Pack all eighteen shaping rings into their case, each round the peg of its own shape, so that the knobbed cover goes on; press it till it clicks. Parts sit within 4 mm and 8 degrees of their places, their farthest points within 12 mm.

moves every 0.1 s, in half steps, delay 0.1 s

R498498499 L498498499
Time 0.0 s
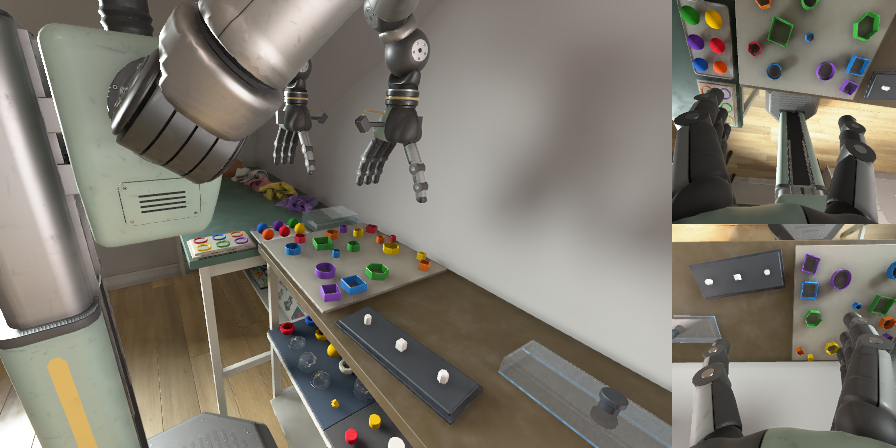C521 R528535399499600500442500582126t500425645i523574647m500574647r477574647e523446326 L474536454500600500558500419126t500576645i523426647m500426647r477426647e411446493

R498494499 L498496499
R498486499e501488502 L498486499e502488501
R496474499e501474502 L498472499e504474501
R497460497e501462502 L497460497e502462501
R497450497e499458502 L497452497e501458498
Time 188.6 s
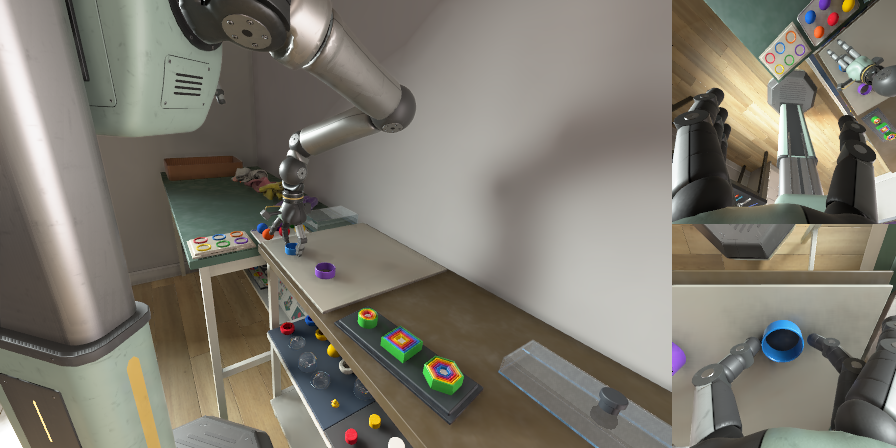C521 R470601460498600501441498581053t500464645i523602629m500534647r477603629e529499426 L404497472500600500597500476126t500576645i523426647m500426647r477426647e331408461

Rt500505500m500495500
Rt500505500m500495500
Rt500502500m500496499r500499501
Rt500505499i500497503m500491498r500496503
Rt500508498i500494505m500486496r500494505
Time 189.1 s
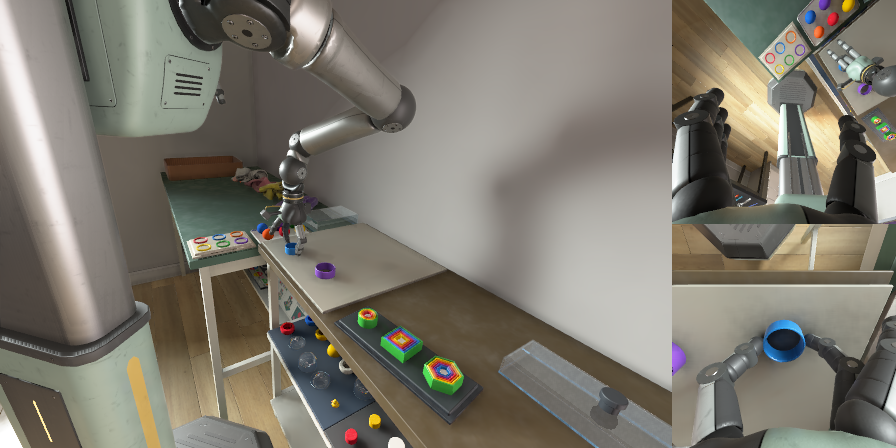C521 R470601460498600501441498581045t500468645i523602629m500530647r477603629e529499426 L404497472500600500597500476126t500576645i523426647m500426647r477426647e331408461

Rt500509498i500494505m500487497r500494505
R499488498t500510498i500494505m500487497r500494505
R499470498i500494505r500494505
R512458492i500493505r500493505
R533456481499498498500t500509498i500493505r500493504
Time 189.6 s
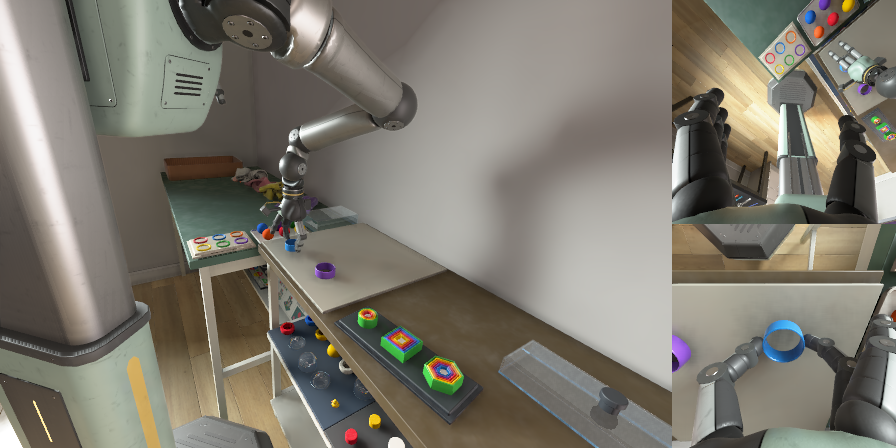C521 R470598460498600502441498581042t500469645i523595635m500529646r477595636e530498426 L404497472500600500597500476126t500576645i523426647m500426647r477426647e331408461

R559462469i500493504r500493504e549464461
R580472455i500494504r500493504
R591482441i500495503r500493504
R592490433500498500500i500495502r500493504
R586496427i500498501
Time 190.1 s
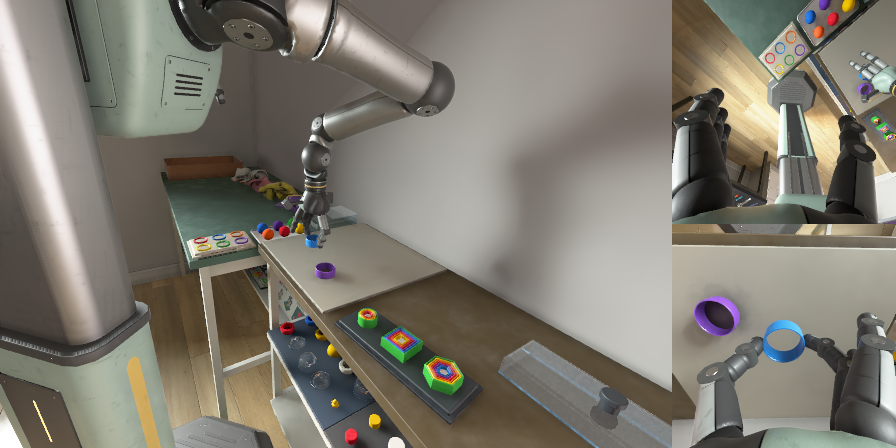C521 R489589449499600501440498580042t500469645i523585642m500529646r477583643e543490412 L405497472500600500597500476126t500576645i523426647m500426647r477426647e331408460

R578498423i500498501r500496502
R572500417i500496502
R564500411499498498500i500497501
R556498406
R549498399i500498501r500499500
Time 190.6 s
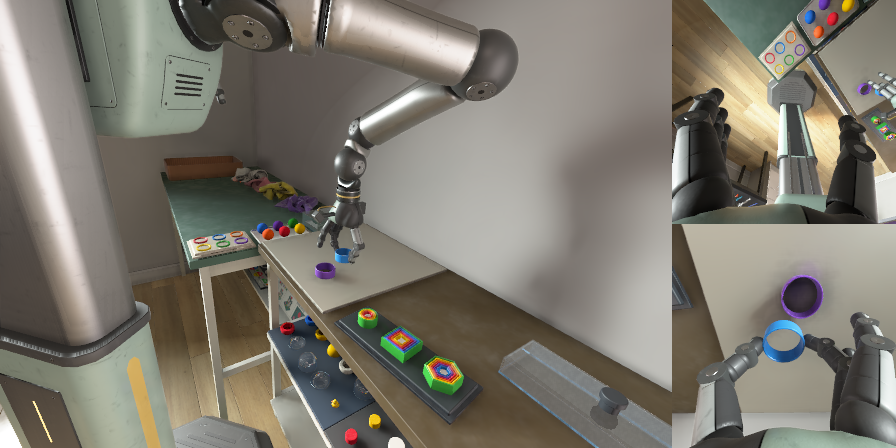C521 R509589427499600501439498579042t500469645i523580644m500529646r477579645e555482383 L405497472500600500597500476126t500576645i523426647m500426647r477426647e331408461

R539498396
R531498394500498500500
R524498391
R514498390
R508500395e479452416
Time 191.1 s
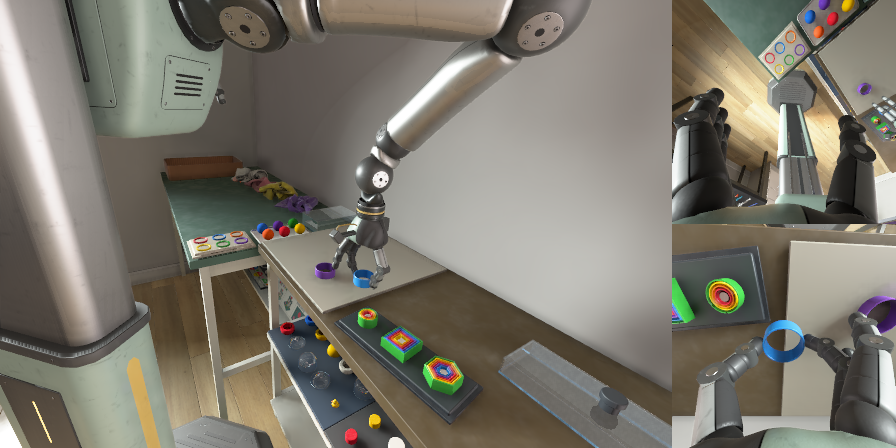C521 R518589401499600501438498579042t500469645i523578645m500529646r477577645e555470354 L405497472500600500597500476126t500576645i523426647m500426647r477426647e331408461

R503500412500498500500e478462433
R499502436
R497506462
R497506481
R498504489
